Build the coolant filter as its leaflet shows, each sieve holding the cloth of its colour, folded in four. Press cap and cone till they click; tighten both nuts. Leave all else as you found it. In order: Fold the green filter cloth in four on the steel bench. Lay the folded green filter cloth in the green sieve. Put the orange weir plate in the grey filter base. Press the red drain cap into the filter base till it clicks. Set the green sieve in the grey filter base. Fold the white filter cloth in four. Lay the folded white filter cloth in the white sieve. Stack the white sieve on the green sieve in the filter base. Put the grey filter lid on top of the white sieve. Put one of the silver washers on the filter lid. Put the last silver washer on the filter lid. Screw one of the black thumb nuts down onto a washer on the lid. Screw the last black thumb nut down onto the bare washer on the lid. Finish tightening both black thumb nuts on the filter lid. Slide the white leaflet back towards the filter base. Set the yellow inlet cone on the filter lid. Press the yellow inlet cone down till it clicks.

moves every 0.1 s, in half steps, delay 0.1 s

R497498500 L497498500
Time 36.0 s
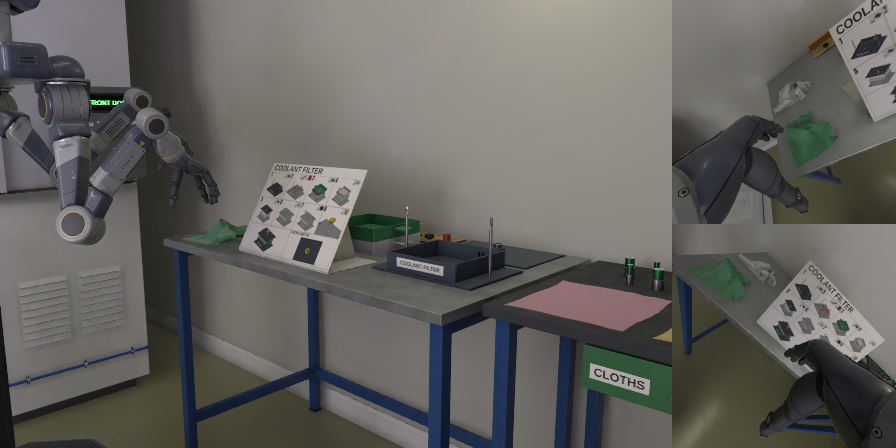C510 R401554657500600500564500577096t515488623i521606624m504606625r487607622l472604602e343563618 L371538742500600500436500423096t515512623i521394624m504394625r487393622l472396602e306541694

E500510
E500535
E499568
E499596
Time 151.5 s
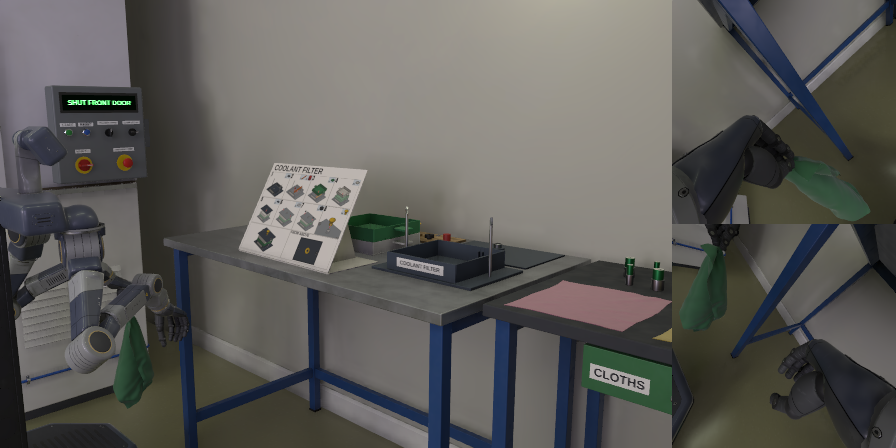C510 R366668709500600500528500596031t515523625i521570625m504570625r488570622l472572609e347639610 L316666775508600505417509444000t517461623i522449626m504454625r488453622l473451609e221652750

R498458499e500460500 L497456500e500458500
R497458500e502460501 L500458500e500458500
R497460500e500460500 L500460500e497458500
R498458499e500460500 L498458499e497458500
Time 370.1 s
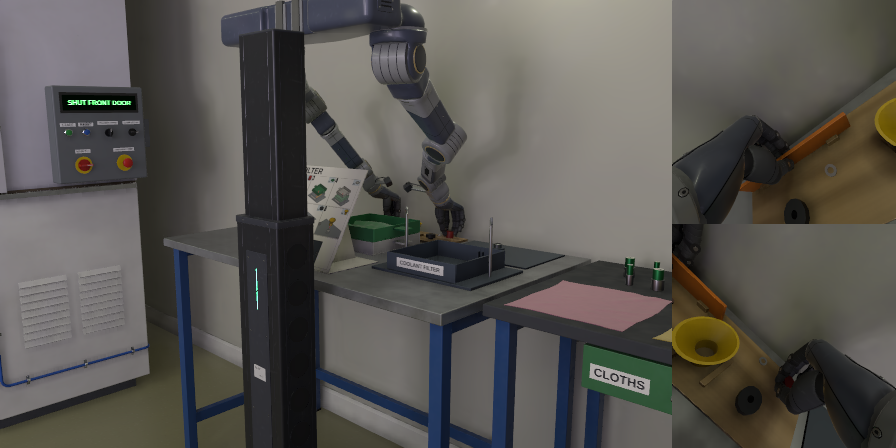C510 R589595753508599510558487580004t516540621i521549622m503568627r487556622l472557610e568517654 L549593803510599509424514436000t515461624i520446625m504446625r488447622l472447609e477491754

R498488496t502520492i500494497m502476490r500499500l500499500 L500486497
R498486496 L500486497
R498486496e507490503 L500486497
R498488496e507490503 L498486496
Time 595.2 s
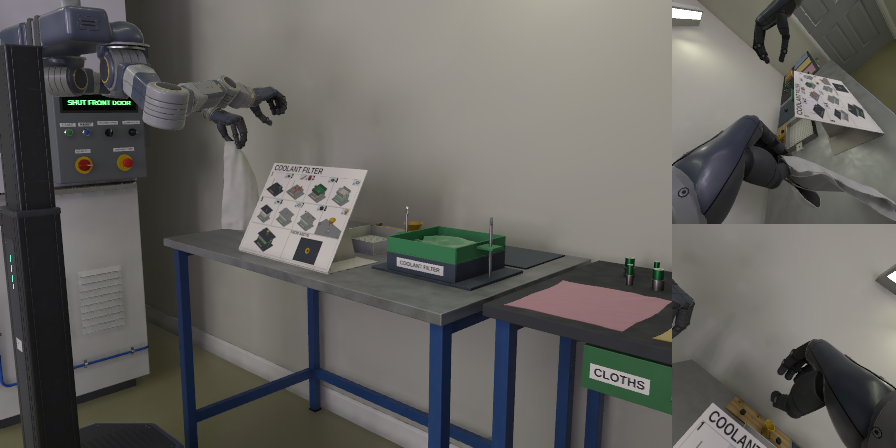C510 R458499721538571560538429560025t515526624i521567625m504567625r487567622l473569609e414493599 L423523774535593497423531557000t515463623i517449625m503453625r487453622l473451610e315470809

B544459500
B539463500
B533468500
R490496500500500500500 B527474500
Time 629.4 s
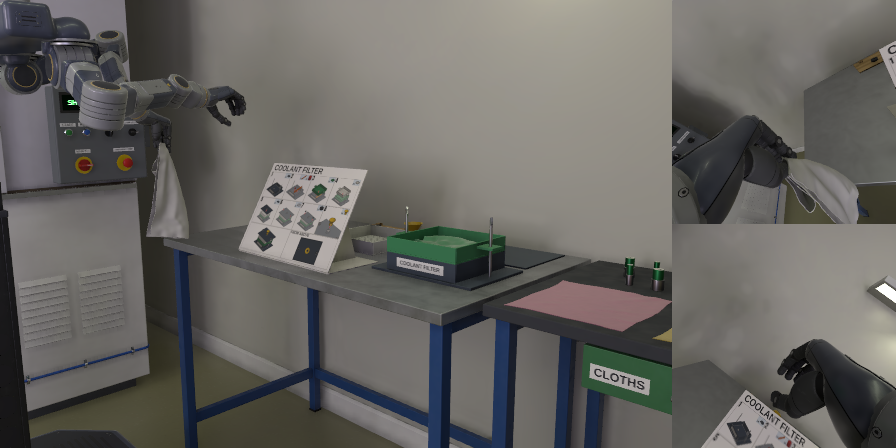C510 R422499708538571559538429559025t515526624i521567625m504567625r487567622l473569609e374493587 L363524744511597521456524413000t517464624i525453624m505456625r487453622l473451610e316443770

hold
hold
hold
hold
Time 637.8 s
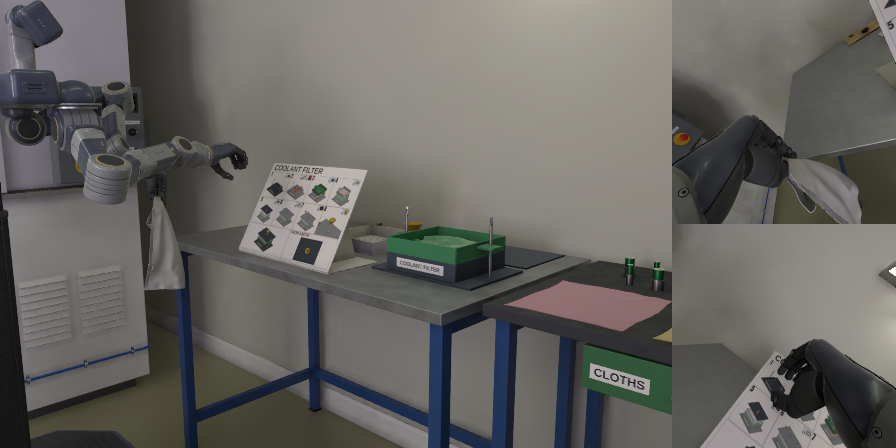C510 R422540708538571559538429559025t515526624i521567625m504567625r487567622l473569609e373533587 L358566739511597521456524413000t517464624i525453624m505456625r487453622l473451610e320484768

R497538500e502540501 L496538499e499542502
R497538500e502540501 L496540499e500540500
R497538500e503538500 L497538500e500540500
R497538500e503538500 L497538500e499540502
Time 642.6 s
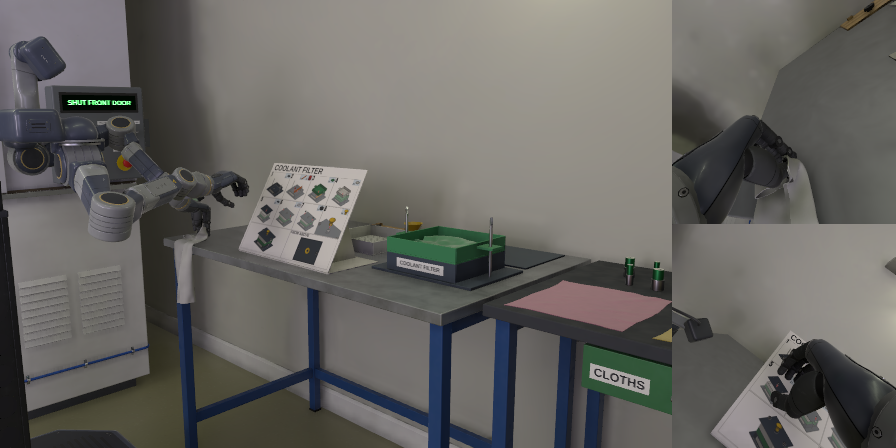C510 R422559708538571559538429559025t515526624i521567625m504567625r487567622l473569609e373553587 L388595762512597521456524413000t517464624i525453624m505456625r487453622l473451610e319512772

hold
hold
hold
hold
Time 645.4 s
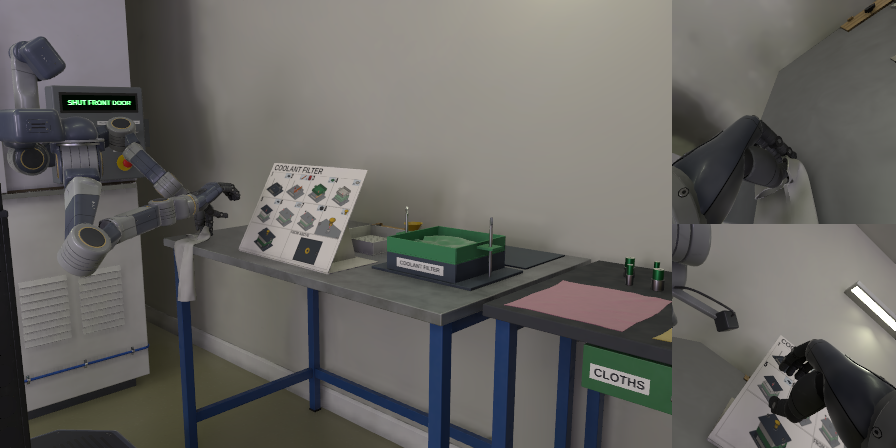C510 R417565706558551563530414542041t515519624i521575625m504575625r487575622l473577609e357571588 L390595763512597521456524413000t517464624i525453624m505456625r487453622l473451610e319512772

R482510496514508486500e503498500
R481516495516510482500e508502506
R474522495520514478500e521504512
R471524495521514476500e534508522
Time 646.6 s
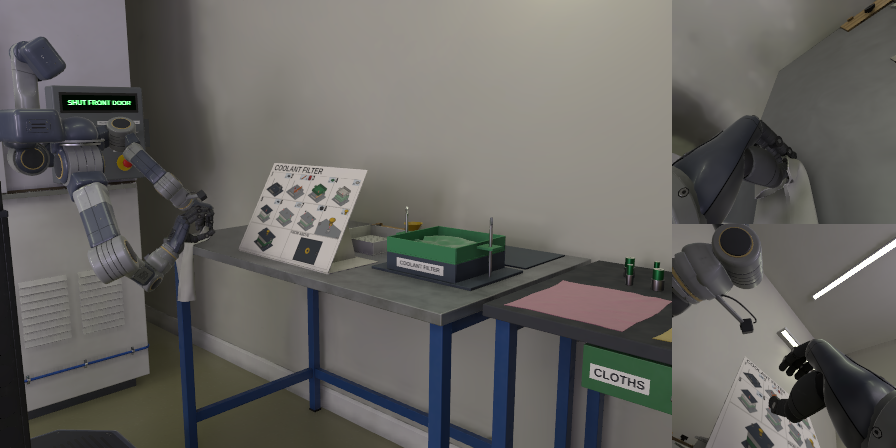C510 R403577702586487550488401496041t515519624i521575625m504575625r487575622l473577609e366582605 L390595763512597521456524413000t517464624i525453624m505456625r487453622l473451610e319512772

R470530512490518480500
R469530516479518481500
R468530518475516483500
R468530518477518484500e483516515
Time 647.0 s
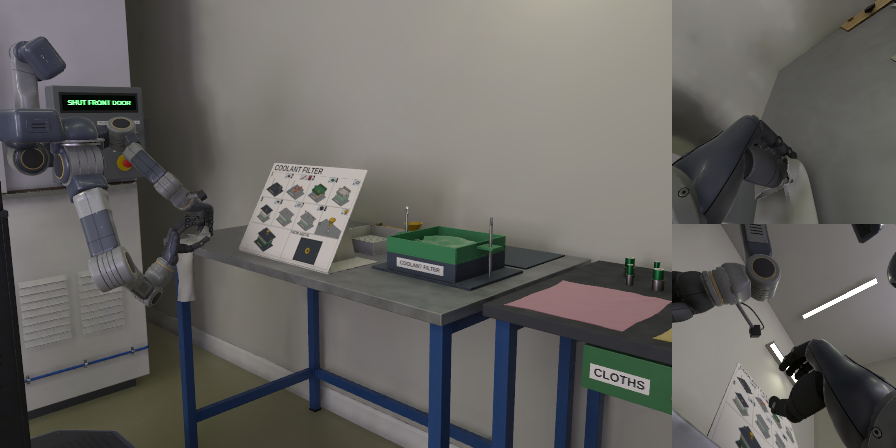C510 R396584704588474539470405504041t515519624i521575625m504575625r487575622l473577609e362589613 L390595763512597521456524413000t517464624i525453624m505456625r487453622l473451610e319512772

R468532518478518483500e479516517
R466532517476516481500e485514516
R466530517476516481500e495510516
R469530516478516483500e505508519
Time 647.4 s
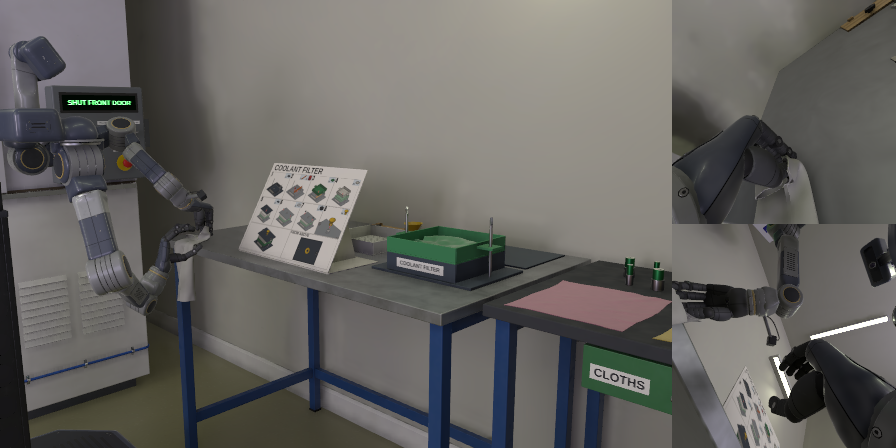C510 R390590707589469533460411522041t515519624i521575625m504575625r487575622l473577609e359592615 L390595763512597521456524413000t517464624i525453624m505456625r487453622l473451610e319512772

R469532516478516483500e504508521
R469532516477518484500
R468530518478518483500
R468530515476516481500e500508520
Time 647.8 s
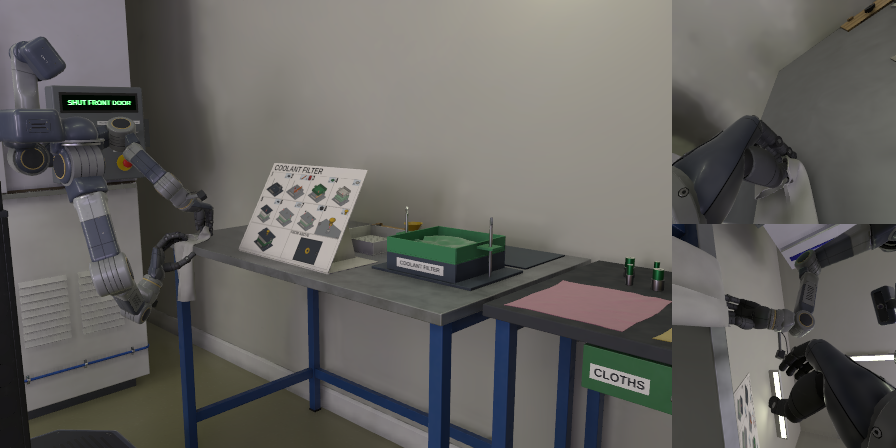C510 R383598711588461527453424545041t515519624i521575625m504575625r487575622l473577609e358595621 L390595763512597521456524413000t517464624i525453624m505456625r487453622l473451610e319512772

R468532515476516481500e505504522
R469532516478516483500e500506523
R469530516478516483500e494510521
R467528522475518483500e487512520
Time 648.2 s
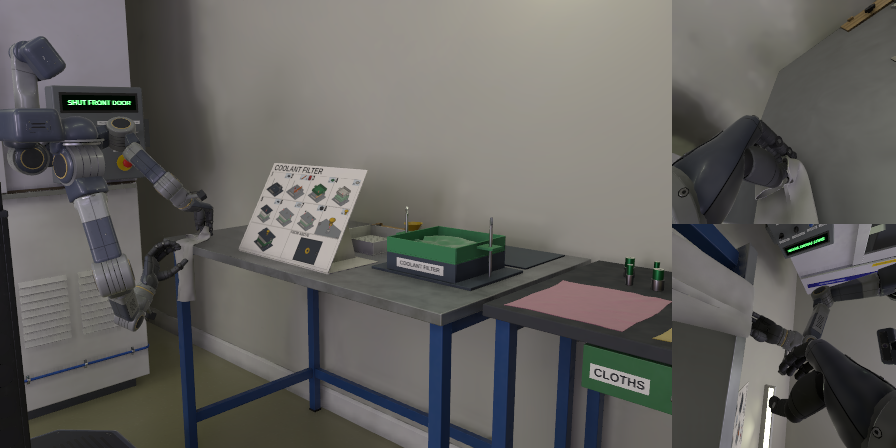C510 R377604714586454523450438561041t515519624i521575625m504575625r487575622l473577609e358596625 L390595763512597521456524413000t517464624i525453624m505456625r487453622l473451610e319512772

R465526528475518483500e484512523
R464524533476518481500e486512527
R464522533476518481500e485510529
R464522533475518483500e483510528
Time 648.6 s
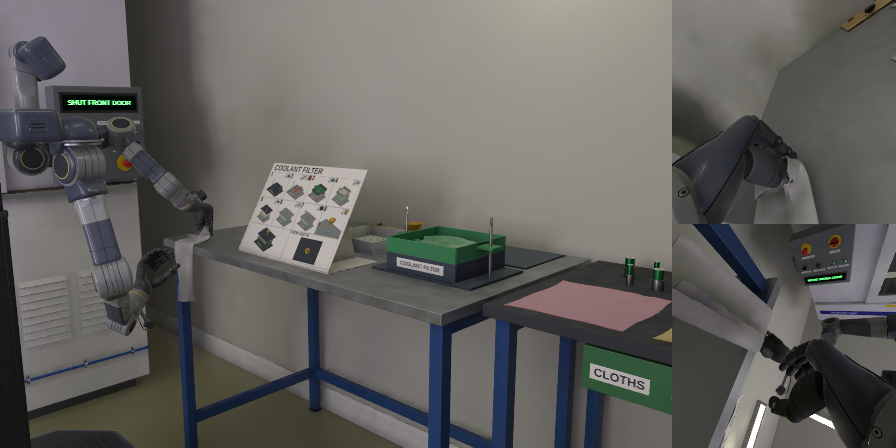C510 R369610720582447521453458577041t515519624i521575625m504575625r487575622l473577609e355598630 L389595763512597521456524413000t517464624i525453624m505456625r487453622l473451610e319512772

R465524531476518481500e482510526
R465524531475516480500e477510525
R464522533474516482500e470508522
R464522533475518483500e461510523
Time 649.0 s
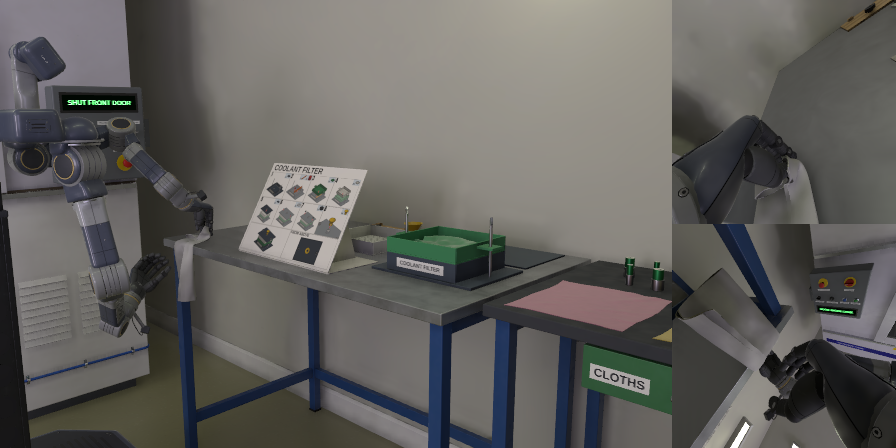C510 R362615727576439520460480589041t515519624i521575625m504575625r487575622l473577609e351601636 L389595763512597521456524413000t517464624i525453624m505456625r487453622l473451610e319512772

R465522531476518481500e453512521
R475516521483512486500e462508513
R489506507
R497500500
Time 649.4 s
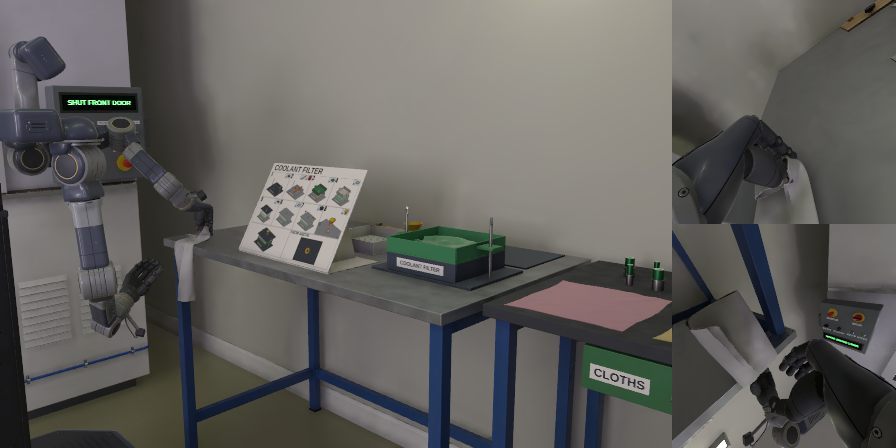C510 R355619734571433522471500596041t515519624i521575625m504575625r487575622l473577609e342603640 L389595764512597521456524413000t517464624i525453624m505456625r487453622l473451610e319512772

hold
hold
R498502499
R498508499e500508500 Le498500499
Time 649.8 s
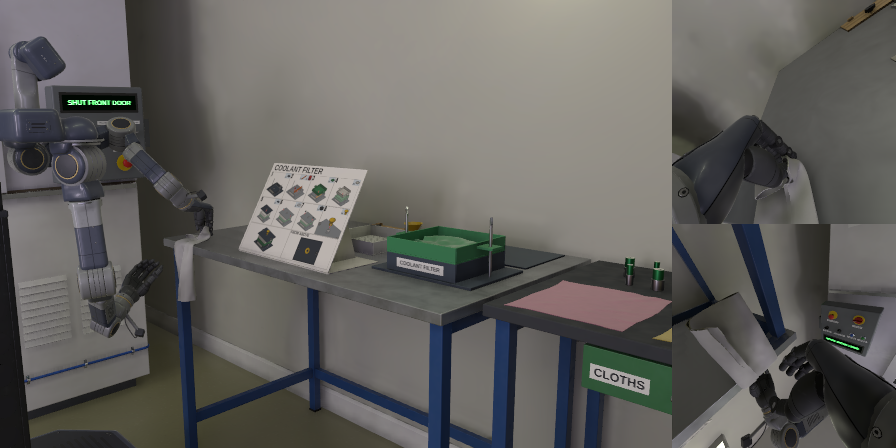C510 R355619734571433522470500596041t515519624i521575625m504575625r487575622l473577609e342603640 L389595763512597521456524413000t517464624i525453624m505456625r487453622l473451610e319512772

R498514499e503516500 L498496499e496502499
R498520499e503524500 L498496499e494508501
R498526499e500528500 Le493512502
R500532500e500534500 Le492514501
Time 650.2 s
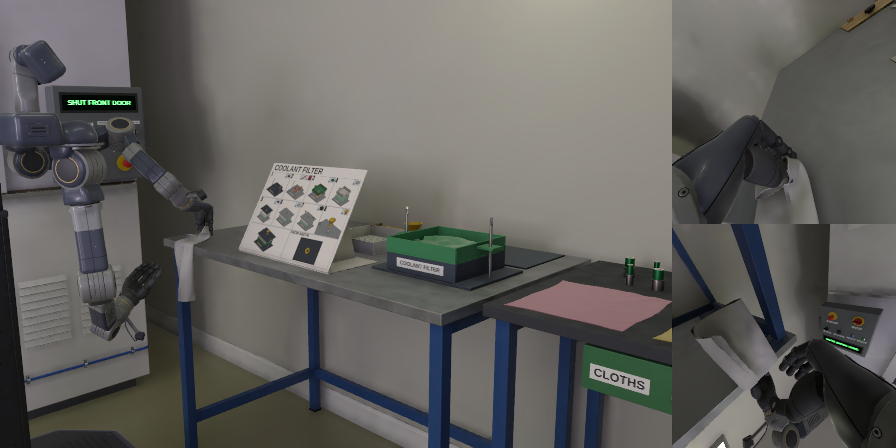C510 R354623734571433522470500596041t515519624i521575625m504575625r487575622l473577609e341606640 L389595763512597521456524413000t517464624i525453624m505456625r487453622l473451610e318513772

R498534499e500538500 Le490516503
R498536499e500540500 Le489516501
R500538500e500540500 Le490518500
R498538499e500540500 Le490518500
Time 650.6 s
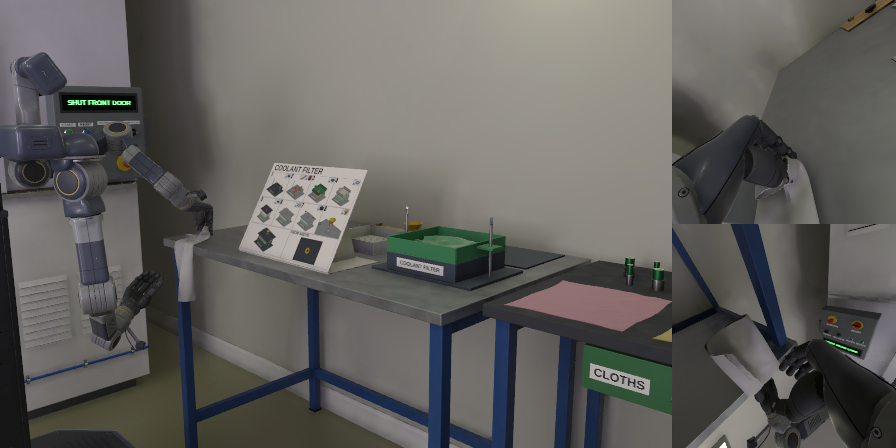C510 R355631734571433522470500596041t515519624i521575625m504575625r487575622l473577609e341614640 L389595764512597521456524413000t517464624i525453624m505456625r487453622l473451610e316516772

R498536499e500538500 Le490518500
R500532500e500534500 L498500499e492516501
R498528499e500528500 Le493516499
R498522499e500522500 Le494512501
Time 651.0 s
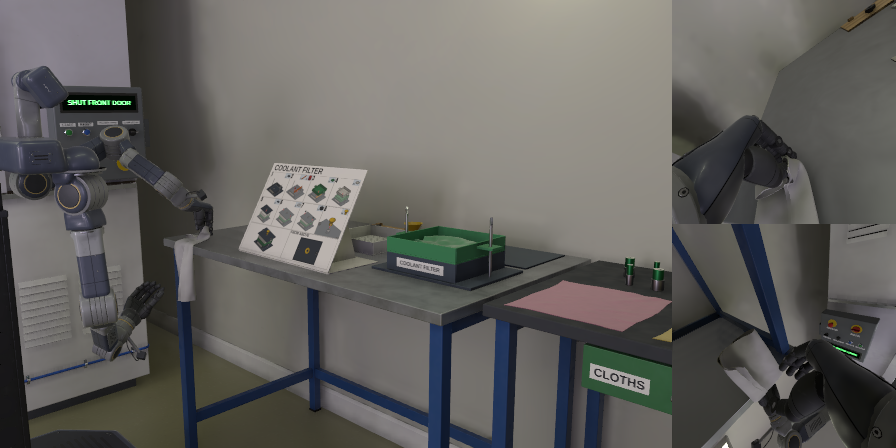C510 R355639734571433522470500596041t515519624i521575625m504575625r487575622l473577609e341622640 L389595764512597521456524413000t517464624i525453624m505456625r487453622l473451610e314520772

R498516499e500516500 L498500499
R498508499e500510500
hold
hold
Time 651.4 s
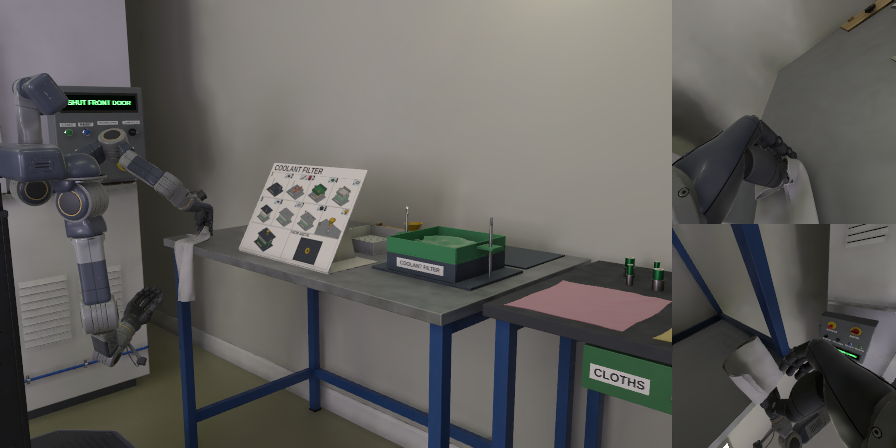C510 R354643734571433522470500596041t515519624i521575625m504575625r487575622l473577609e342626640 L389595764512597521456524413000t517464624i525453624m505456625r487453622l473451610e313522772

R513500503500502500500
R528502504500504500500
R532504505500504500500
R532504508500504500500
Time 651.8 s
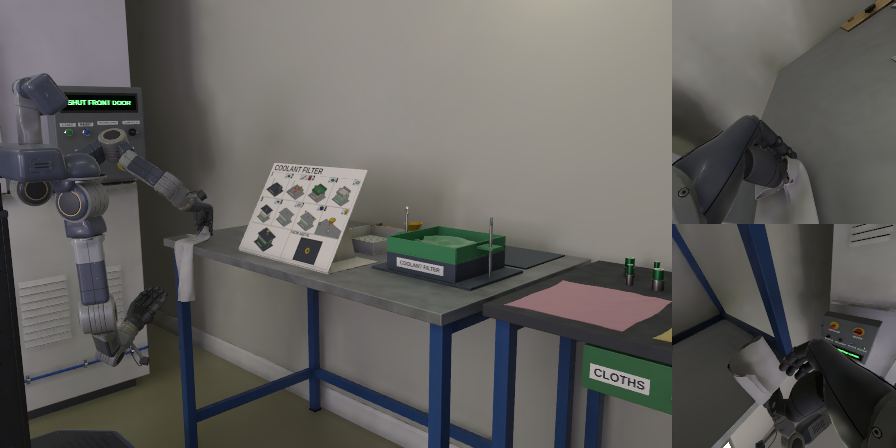C510 R358643735571433521472500596041t515519624i521575625m504575625r487575622l473577609e340626640 L389595764512597521456524413000t517464624i525453624m505456625r487453622l473451610e313522772

R532502508500504500500
R532502505500504500500
R529500505
R526498505500502500500
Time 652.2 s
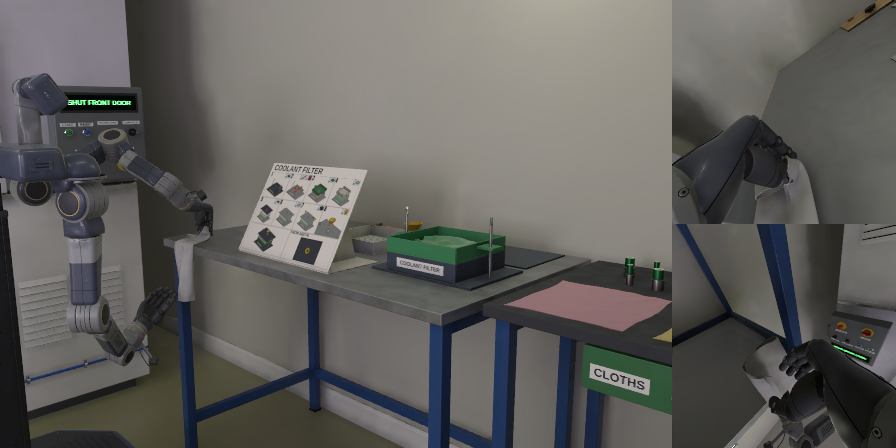C510 R365644736572433519475500597041t515519624i521575625m504575625r487575622l473577609e333626641 L389595764512597521456524413000t517464624i525453624m505456625r487453622l473451610e313522772

R525496504e491500508
R522496505e506500505
R522496505e509500505
R519496502e508500503
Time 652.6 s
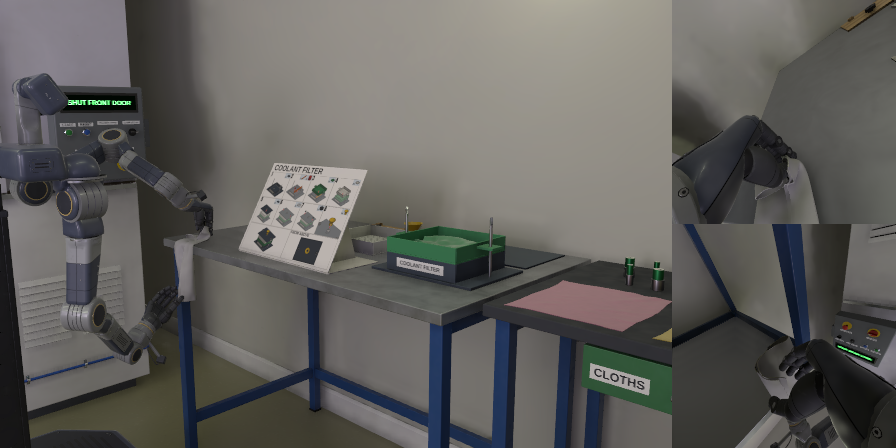C510 R371643738572433518476500597041t515519624i521575625m504575625r487575622l473577609e330626643 L389595764512597521456524413000t517464624i525453624m505456625r487453622l473451610e313522772

R516498500e507500501
R508498499
hold
hold
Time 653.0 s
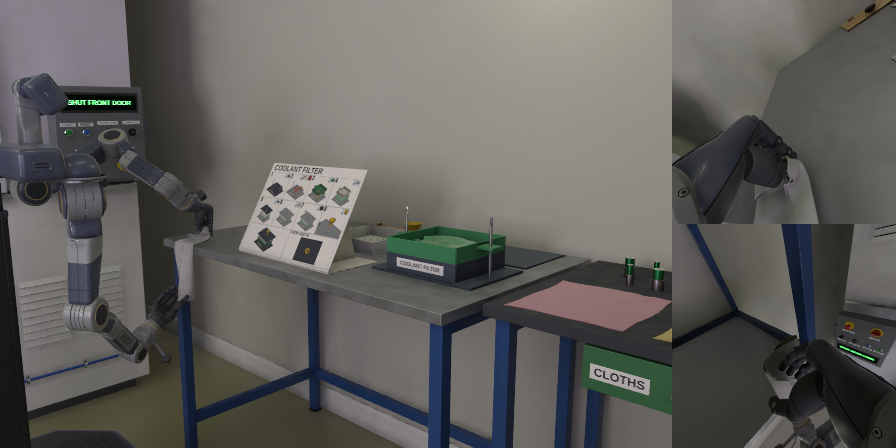C510 R374643738572433518476500597041t515519624i521575625m504575625r487575622l473577609e332627643 L389595764512597521456524413000t517464624i525453624m505456625r487453622l473451610e313522772

hold
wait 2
R500500500
hold
hold
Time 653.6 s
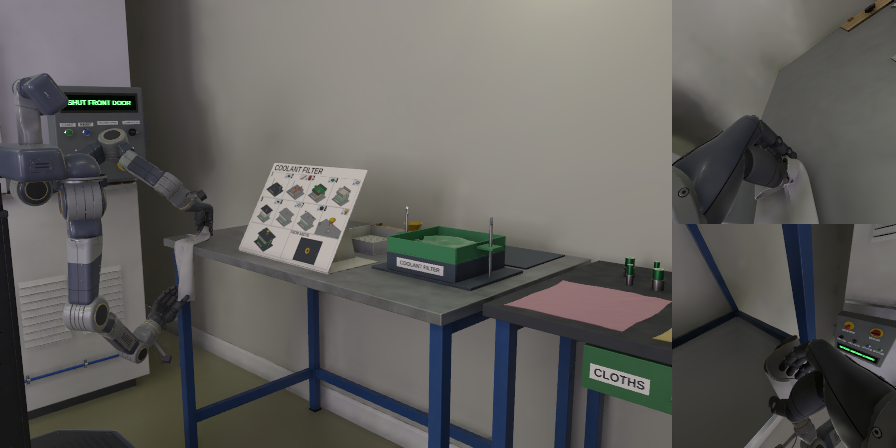C510 R374643738572433518476500597041t515519624i521575625m504575625r487575622l473577609e331627643 L389595764512597521456524413000t517464624i525453624m505456625r487453622l473451610e313522772

Rt500502500i500498500m500499500r500498500l500498500
Rt500506500i500495500m500496500r500495500l500495500
Rl500495500
Ri500495500m500496500r500495500l500495500
Rt500504500i500495500m500496500r500495500l500495500
Ri500495500m500496500r500495500l500495500
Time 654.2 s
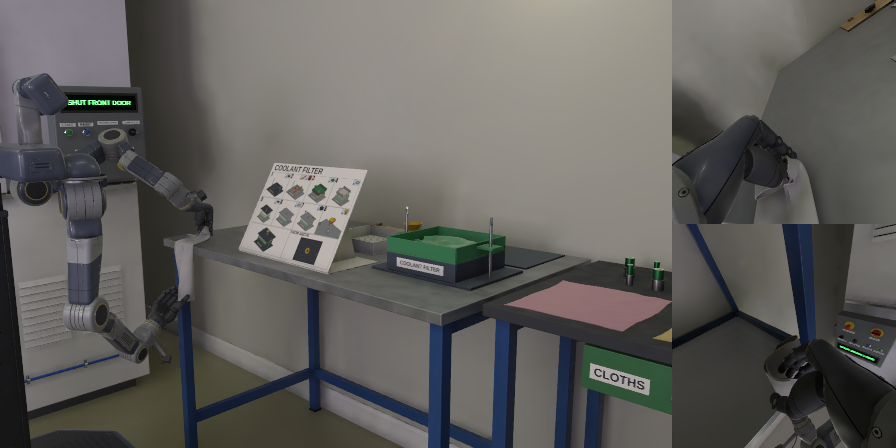C510 R374643738572433518476500597030t515524624i521569625m504570625r487570622l473571609e331627644 L389595764512597521456524413000t517464624i525453624m505456625r487453622l473451610e313522772

Rt500504500i500495500m500496500r500495500l500495500
Rt500504500i500495500m500496500r500495500l500495500
Rt499504500i500495500m500496500r500495500l500496500
Rt499504500i500495500m500496500r500495500l500496500
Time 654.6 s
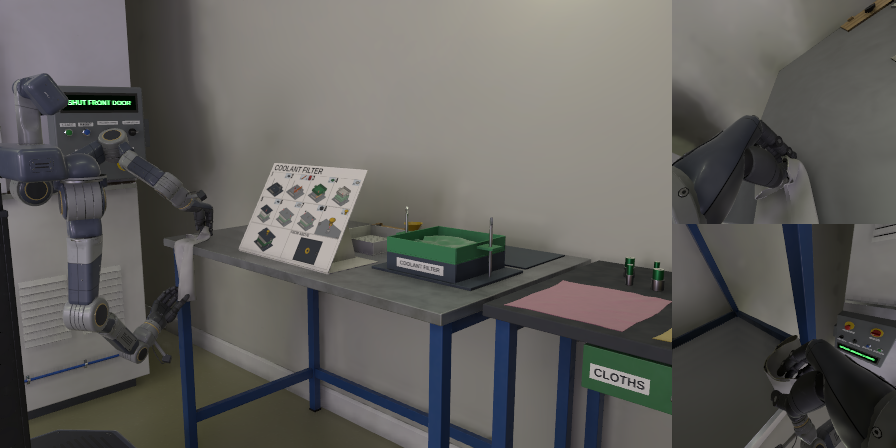C510 R374643738572433518476500597022t516528624i521564625m504566625r487564622l473566609e331627644 L389595764512597521456524413000t517464624i525453624m505456625r487453622l473451610e313522772

Rt500504500i500495500m500496500r500495500l500496500
Rt500504500i500495500m500496500r500495500l500496500
Rt500504500i500495500m500496500r500495500l500496500
Rt500504500i500494500m500495500r500495500l500496500
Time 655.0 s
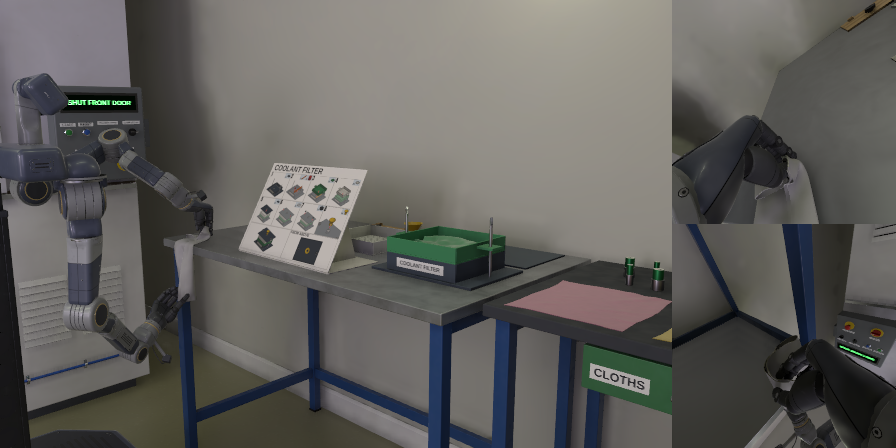C510 R374643738572433518476500597011t515533624i521558626m504561625r487558622l473561609e331627644 L389595764512597521456524413000t517464624i525453624m505456625r487453622l473451610e313522772

Rt500505500i500494500m500495500r500494500l500496500
Rt500505500i500494499m500495500r500494500l500496500
Rt500505500i500494498m500495500r500494500l500496500
Rt500506500m500495500l500495500
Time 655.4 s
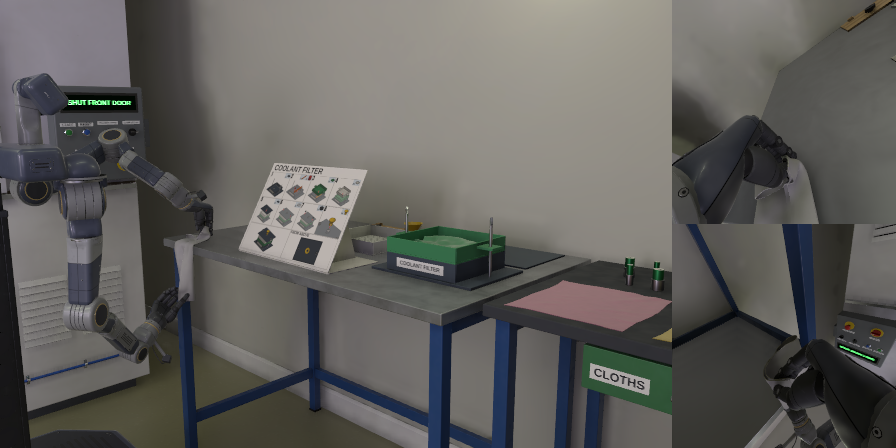C510 R374643738572433518476500597002t515537625i521552626m504555625r487551622l473556609e331627644 L389595764512597521456524413000t517464624i525453624m505456625r487453622l473451610e313522772

Rt500508500m500495500l500495500
Rt500503499m500494500l500496500
Rt501508497i499497499m500497498
Rt503527489i498487495m501492496
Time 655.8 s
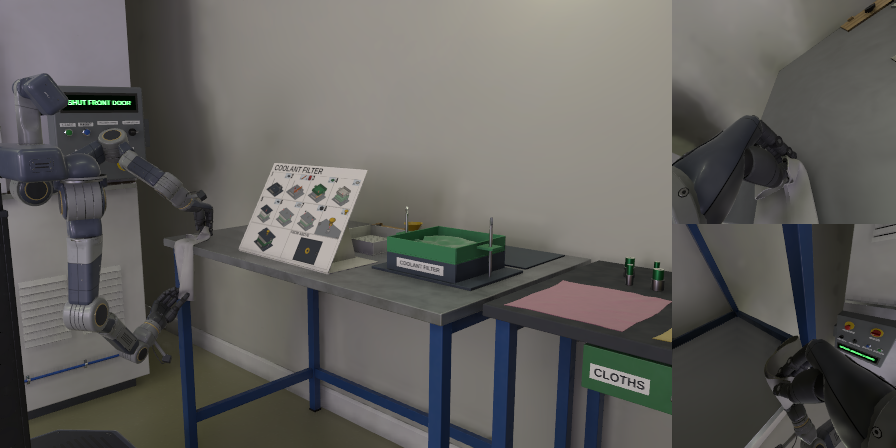C510 R374643738572433518476500597000t515537626i521551626m504551627r487547622l473550609e331627644 L389595764512597521456524413000t517464624i525453624m505456625r487453622l473451610e313522772

Rt505543478i498479490m501489493
Rt507549470i498474486m501487492
hold
Rt507546471
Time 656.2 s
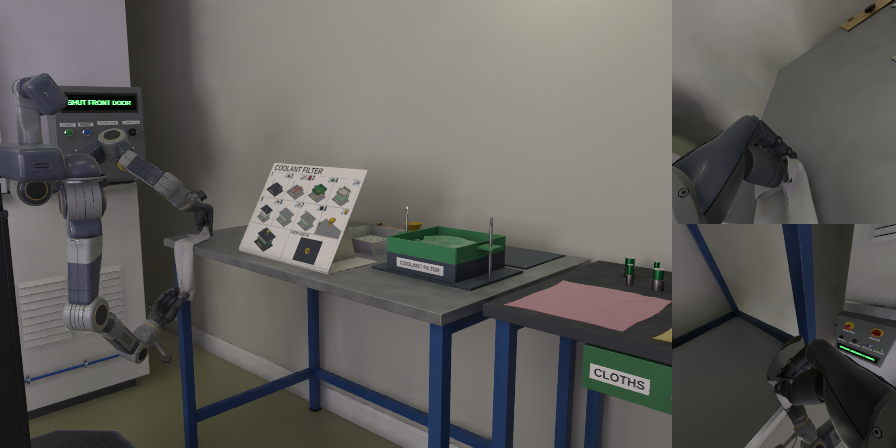C510 R374643738572433518476500597000t515541625i520551626m504551626r487547622l473549609e331627644 L389595764512597521456524413000t517464624i525453624m505456625r487453622l473451610e313522772

hold
R497500500i497473486
hold
hold
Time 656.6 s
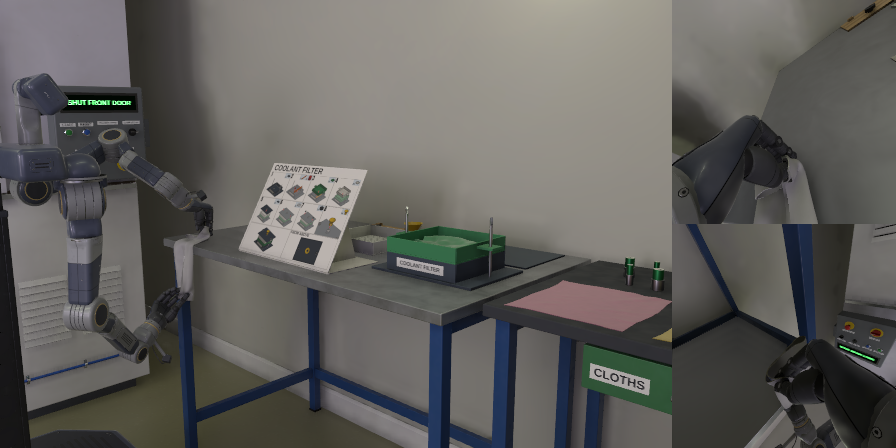C510 R374643738572433518476500597000t515542625i521552626m505552626r487547622l473549609e331627644 L389595763512597521456524413000t517464624i525453624m505456625r487453622l473451610e313522772

hold
hold
hold
hold
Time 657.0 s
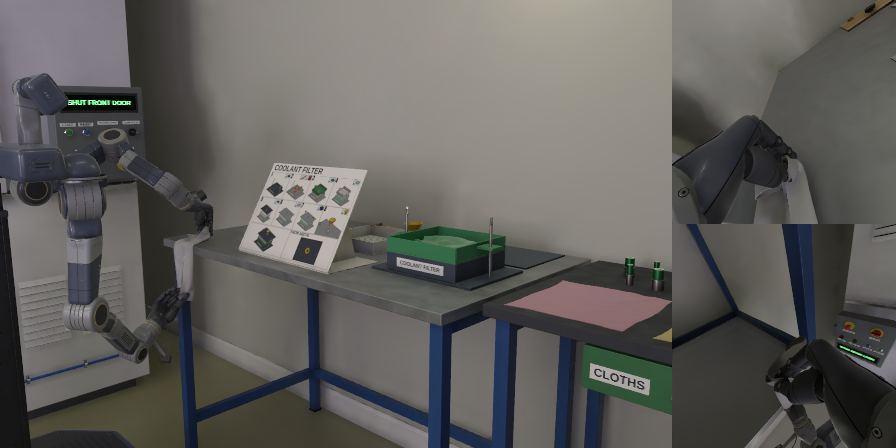C510 R374643738572433518476500597000t516542625i522552626m505552626r487547622l473549609e331627644 L389595763512597521456524413000t517464624i525453624m505456625r487453622l473451610e313522772

hold
hold
hold
R500498497500498503500
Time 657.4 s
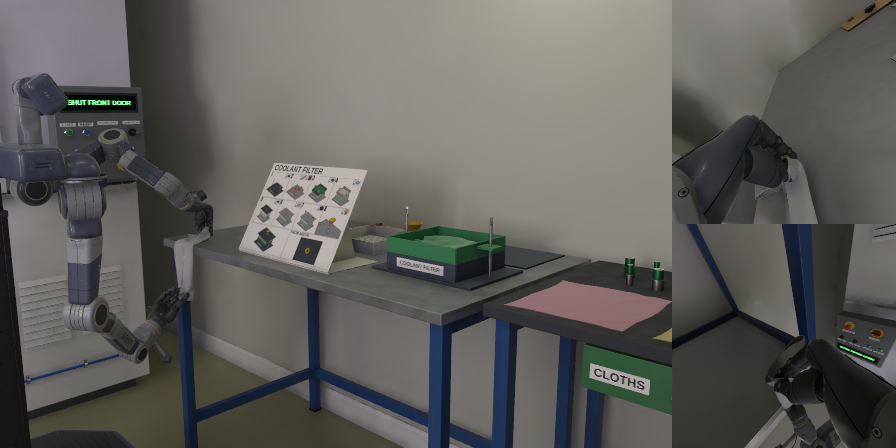C510 R374643738572433518476500597000t516542625i522552626m505552626r487547622l473549609e331627644 L389595764512597521456524413000t517464624i525453624m505456625r487453622l473451610e313522772

R499492494504492511500 L502498501
R501488493507486521500 L503498502e501514508
R501486493509484525500 L503498502e501520511
R499484492509484525500 L503500505e500518510
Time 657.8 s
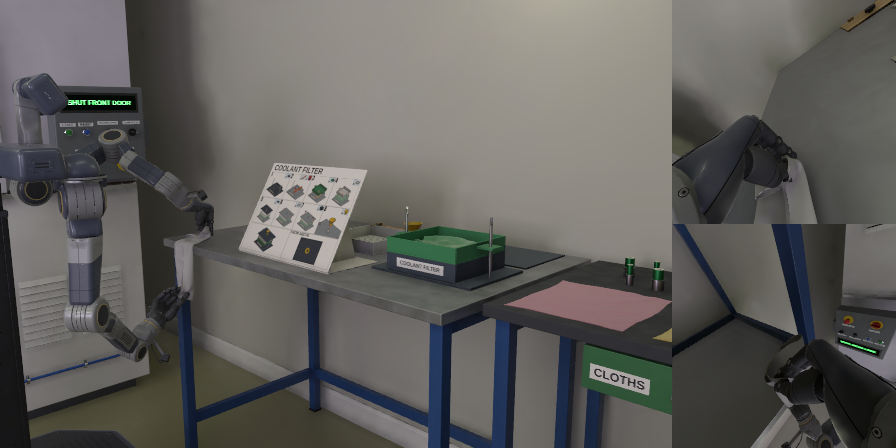C510 R375642738576439520471495595000t516542625i522552626m505552626r487547622l473549609e334626640 L390595764512597521456524413000t517464624i525453624m505456625r487453622l473451610e313523773

R500484490509484525500e541494464 L503500505
R502484491510484526500e548492469 L503498505
R502484491510482526500e547490473 L505498504
R502484491509484525500e545488475 L503498502
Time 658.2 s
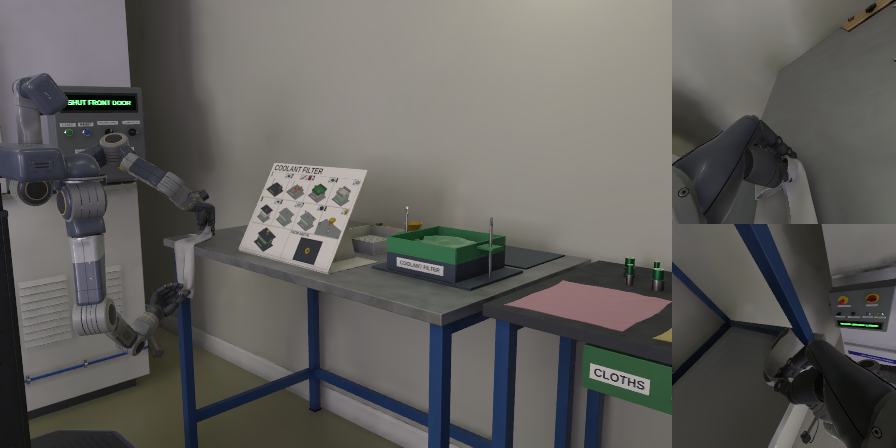C510 R375639736584453527461482590000t516542625i522552626m505552626r487547622l473549609e343625632 L391595765512597521456524413000t517464624i525453624m505456625r487453622l473451610e313525774

R500486490509484525500e546486477 L503498502
R500486490510482526500e548484482 L502498504
R502484491510482526500e549480483 L503500505
R502484491509484525500e548480487 L503500505
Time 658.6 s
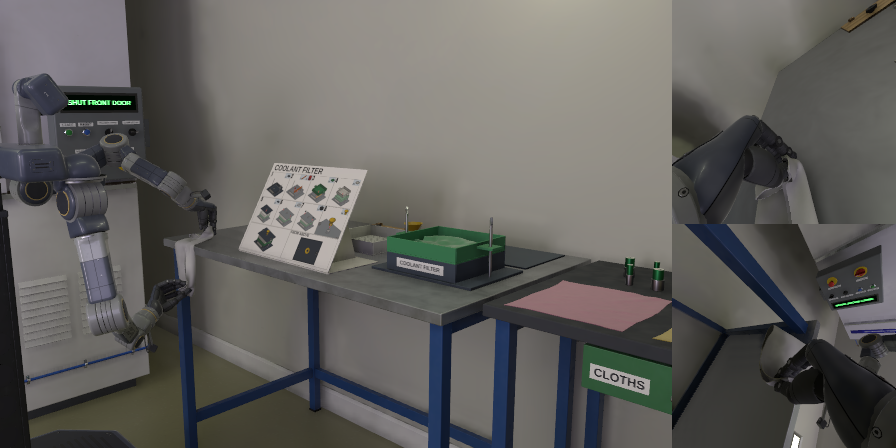C510 R376637735588468535455467583000t516542625i522552626m505552626r487547622l473549609e353622627 L392595766512597521456524413000t517464624i525453624m505456625r487453622l473451610e313526774

R502484491509484525500 L502498504
R503484490509484525500 L502498504
R503484490509484525500 L505498504
R503484492510484526500 L505500504
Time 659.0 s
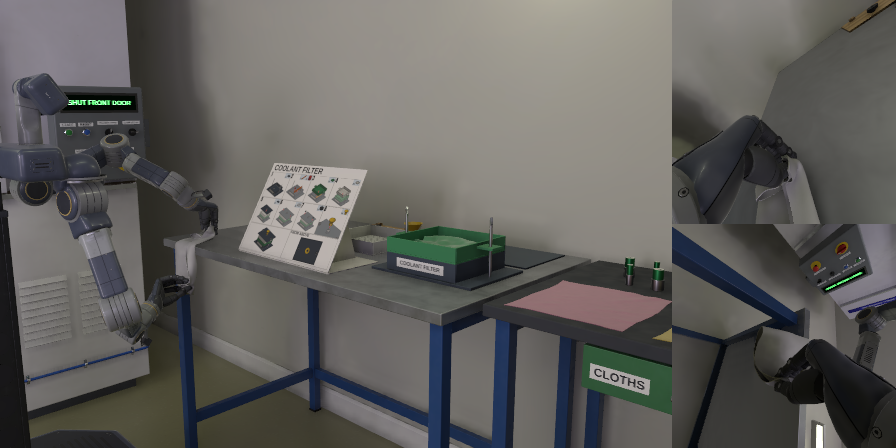C510 R377634733588483545453453575000t516542625i522552626m505552626r487547622l473549609e362617623 L393595767512597521456524413000t517464624i525453624m505456625r487453622l473451610e313526774

R503486492510484526500 L503500505
R503486490509484525500 L502498504
R503484490509484525500 L502498504
R505484491509484525500 L503498505
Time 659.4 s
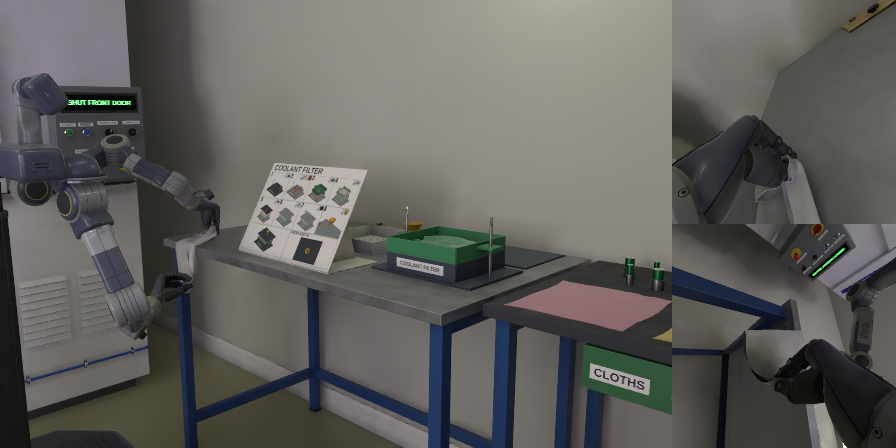C510 R378631731583498556455438564000t515542625i522552626m505552626r487548622l473549609e370611619 L394595768512597521456524413000t517464624i525453624m505456625r487453622l473451610e313527774

R506486492509484525500 L503498505
R507486495509484525500 L503498505
R507484495509484525500e514482486 L505500504
R506484492510484526500e495488473 L503500505
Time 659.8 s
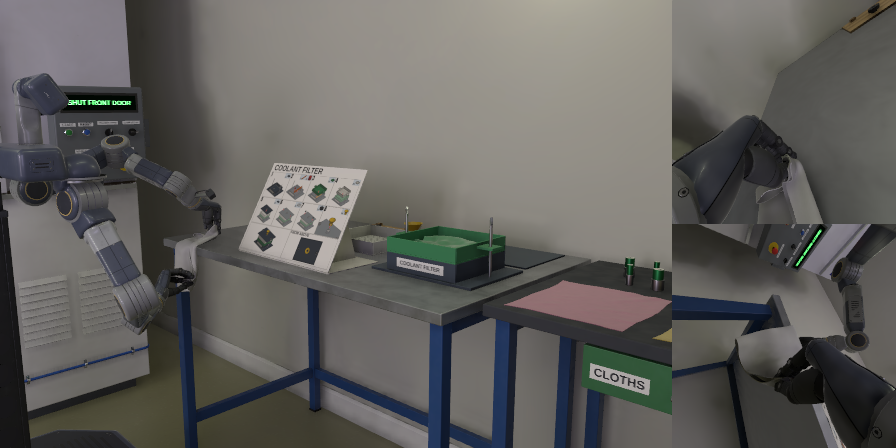C510 R379629730574510566461426555000t515542625i522552626m506552626r487548622l473549609e375606616 L396595769512597521456524413000t517464624i525453624m505456625r487453622l473451610e314527774

R506484489510484526500e462502457 L505498507
R501480488510484526500e477494464 L508498509
R503478490510484526500e512480481 L508498509t501475489i494512494m500505496
R503480492510482526500e527472491 L509498512t502471487i494515493m500506496
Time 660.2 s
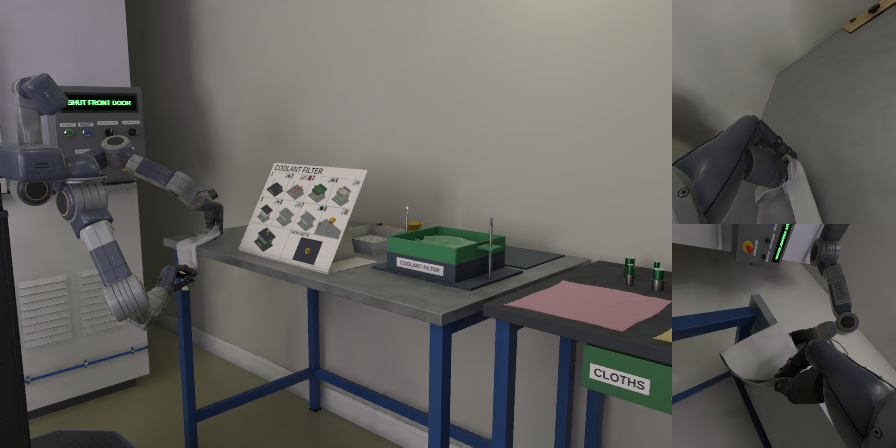C510 R380625728563518576471415544000t515542625i522552626m506552626r487548622l473549609e373604609 L397595770512597521456524413000t517464624i525453624m505456625r487453622l473451610e314528774

R506480492509482525500 L510500510t502472487
R506478492509484525500 L510500510t501480492i496512495m499504497
R506478492510484526500 L510498510t502475489i498514493m498505496
R505478494510484526500 L510498510t502471487i497517492m498507496
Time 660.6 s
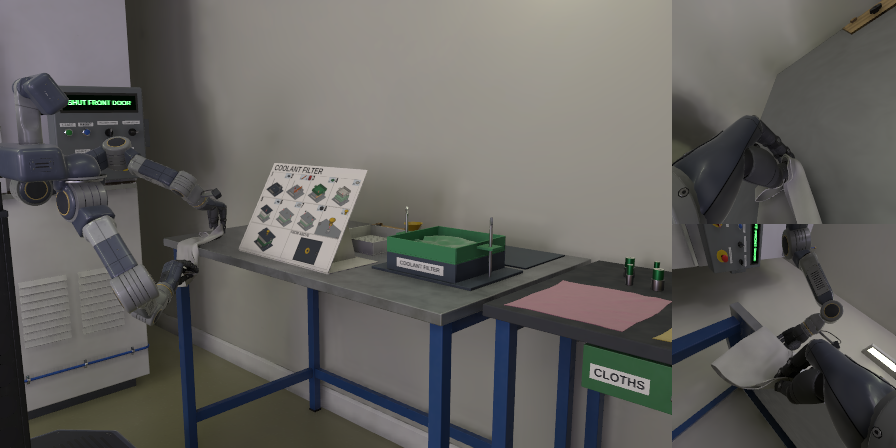C510 R381621727550523583481409537000t515543625i522552626m506552626r487548622l473549609e378599607 L400595772512597520456524413000t516464624i522453625m507455625r487453622l473451610e315529774

R505480494509484525500 L508500509t501478491i496512494m499505497
R505480494509484525500 L508498509t502480492i498513494m500504498
R505480494510484526500e520476498 L510498510
R505480494509484525500e515478497 L508498509
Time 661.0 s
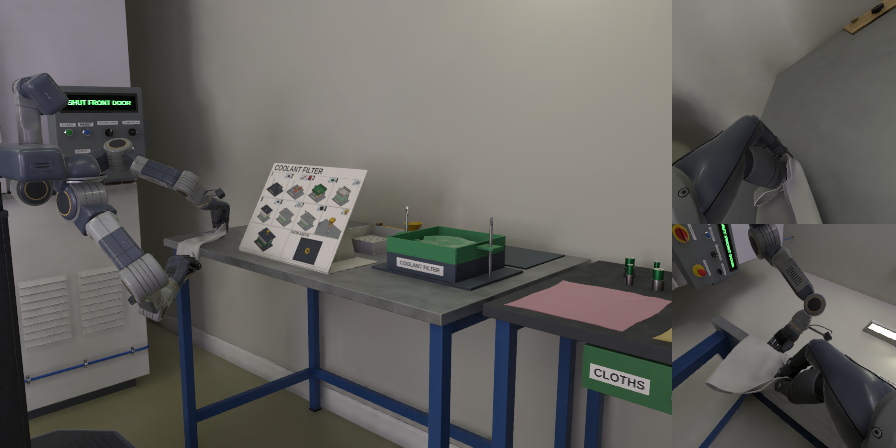C510 R382616726532525591498404527000t515543625i522552626m506552626r487548622l473549609e384591607 L402595774512597521456524413000t514465624i517452624m504456624r487453622l473451610e316530773

R501488496504490514500e511486499 L503500505
R498496499502498504500
Lt504477491i502514494m501504498
Lt504472488i501516493m501505497
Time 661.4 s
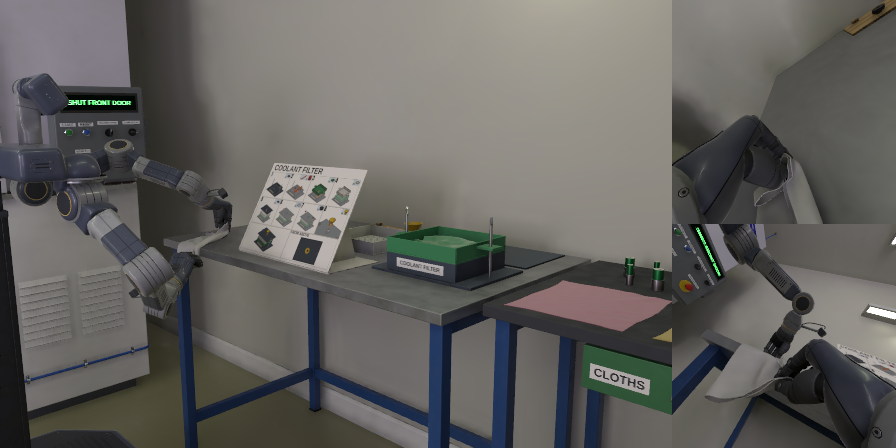C510 R382614725524525594505403524000t515543625i522552626m506552626r487548622l473549609e386589607 L404595775512597521456524413000t514465624i518452624m504456624r487453622l473451610e316530773

R498496499499500502500 L498498503t505466484i500519490m501507496
R496484502501496506500 L505498507t506463481i499522489m502509495
R493472505504494511500 L513498513t506459477i497523487m501510494
R492468507506492512500 L517500514t505461478
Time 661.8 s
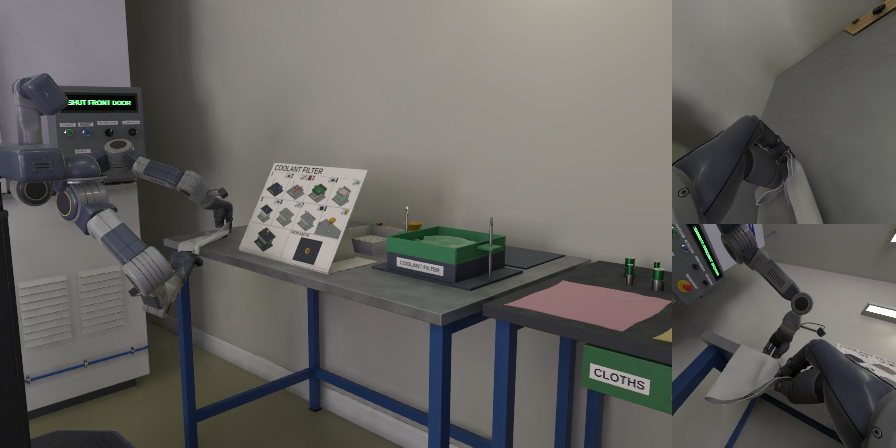C510 R382613726523525594507403524000t515543624i522552626m506552626r487548622l473549609e386588606 L404595776512597521456524413000t515464624i522453625m506454625r487453622l473451610e316531773

R492466507506492512500 L516500512t504468484i497519490m501508495e510502490
R492464507504492514500 L516498512t503475490i498515493m501506497e510502490
R491464508504492514500 L514496514t502480493i498512495m500504498
R491466508506492512500 L514498511t502480492
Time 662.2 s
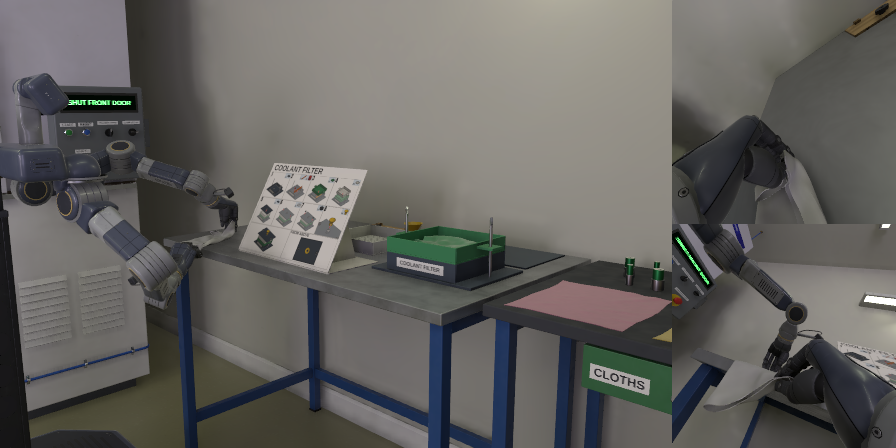C510 R381606727515524596515404521000t515543624i522552626m506552626r487548622l473549609e388585607 L408595779512597521457524413000t515464624i521452625m504455625r487453622l473451610e318532771

R492468507504492511500 L516500512i499513494
R494474513502494507500 L516500512
R497482523e501512511 L514498511
R499486527 L515498510
